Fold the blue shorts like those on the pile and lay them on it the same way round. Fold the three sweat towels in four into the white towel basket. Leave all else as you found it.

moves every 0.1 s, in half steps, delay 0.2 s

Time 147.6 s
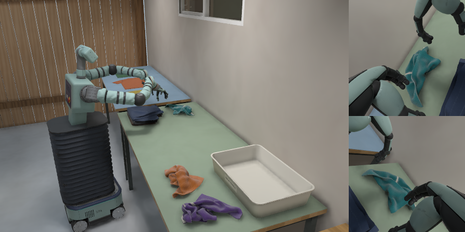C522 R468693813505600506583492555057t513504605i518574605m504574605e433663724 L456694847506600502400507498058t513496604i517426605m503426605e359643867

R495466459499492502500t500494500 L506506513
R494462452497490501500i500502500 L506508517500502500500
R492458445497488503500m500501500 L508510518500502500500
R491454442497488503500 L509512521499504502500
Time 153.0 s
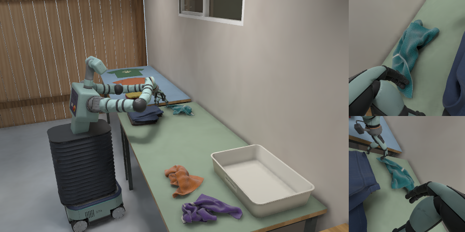C522 R465688781500600500568500573070t512497605i518581606m504581605e437663693 L466727861504600500400504504059t513497604i517425605m503425605e367688866

hold
L496500500
L496500500
L496502498
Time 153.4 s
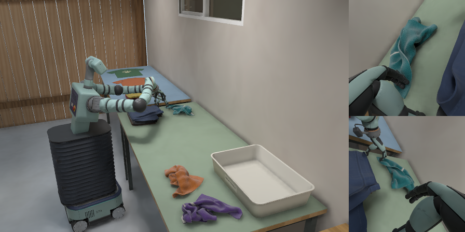C522 R465688781500600500568500573070t512497605i518581606m504581605e437663693 L466730861504600500400504504059t513497604i517425605m503425605e367689865

L496504498m500501500
L496506500i500501500
hold
hold
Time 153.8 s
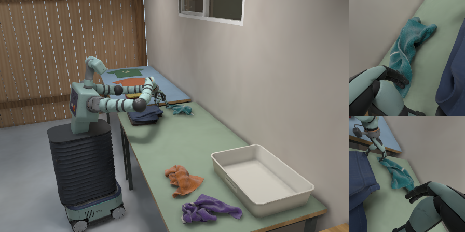C522 R465688781500600500568500573070t512497605i518581606m504581605e437663693 L466730861504600500400504503060t513497604i517424605m503424605e367690865

Li501501500
Lt499500501
hold
Lt499496500i500503500m500503500
L496504500t500496500i500506500m500505500
L496502500
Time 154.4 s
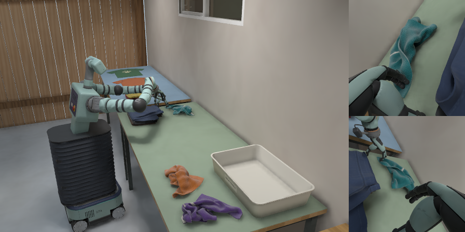C522 R465688781500600500568500573070t512497605i518581606m504581605e437663693 L466730861504600500400504503059t513496605i518425605m503424605e367690865

Lt500495500i500506500m500505500
Lt500495500i500505500m500505500
Li500505500m500505500
Lt500495500i500505500
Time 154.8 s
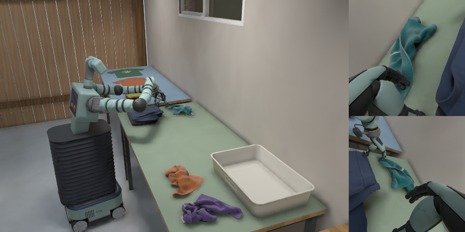C522 R465688781500600500568500573070t512497605i518581606m504581605e437663693 L465730861504600500400504504053t513494605i518430605m503428605e367690865

Lt500495500i500505500m500505501
Lt500495500i500505500
Lt500495500i500505500m500504500
Lt500495500i500505500m500505500
